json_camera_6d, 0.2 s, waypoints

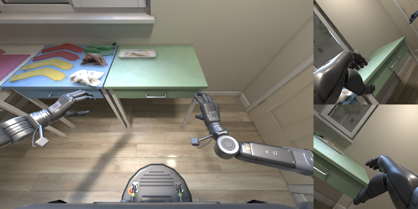R 202 9 554, -10 -22 97, -8 -97 -23, 96, tips 15 -10 124, 21 102 125, 4 104 125, -13 104 122, -27 100 105. L -316 5 518, 44 1 90, -47 85 22, 59, tips 15 -10 125, 21 -84 125, 4 -84 125, -13 -85 121, -27 -87 109. Base. Head 0 48. Camera 1290, 0 -58 -82
{"right": {"position": [0.202, 0.009, 0.554], "rotation": [-0.992, 0.101, -0.077, -0.081, -0.970, -0.228], "gripper": 0.096, "thumb": [0.015, -0.010, 0.124], "index": [0.021, 0.102, 0.125], "middle": [0.004, 0.104, 0.125], "ring": [-0.013, 0.104, 0.122], "little": [-0.027, 0.100, 0.105]}, "left": {"position": [-0.316, 0.005, 0.518], "rotation": [0.766, 0.521, -0.377, -0.473, 0.854, 0.218], "gripper": 0.059, "thumb": [0.015, -0.010, 0.125], "index": [0.021, -0.084, 0.125], "middle": [0.004, -0.084, 0.125], "ring": [-0.013, -0.085, 0.121], "little": [-0.027, -0.087, 0.109]}, "base": [0.000, 0.000, 0.000], "head": [0.000, 0.837]}

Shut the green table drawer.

{"right": {"position": [0.207, 0.009, 0.549], "rotation": [-0.991, 0.103, -0.081, -0.083, -0.971, -0.225], "gripper": 0.095, "thumb": [0.015, -0.009, 0.125], "index": [0.021, 0.104, 0.125], "middle": [0.004, 0.104, 0.125], "ring": [-0.013, 0.104, 0.122], "little": [-0.028, 0.103, 0.103]}, "left": {"position": [-0.316, 0.005, 0.518], "rotation": [0.766, 0.520, -0.378, -0.473, 0.854, 0.217], "gripper": 0.059, "thumb": [0.015, -0.010, 0.125], "index": [0.021, -0.084, 0.125], "middle": [0.004, -0.084, 0.125], "ring": [-0.013, -0.085, 0.121], "little": [-0.027, -0.087, 0.109]}, "base": [0.000, 0.000, 0.000], "head": [-0.002, 0.837]}
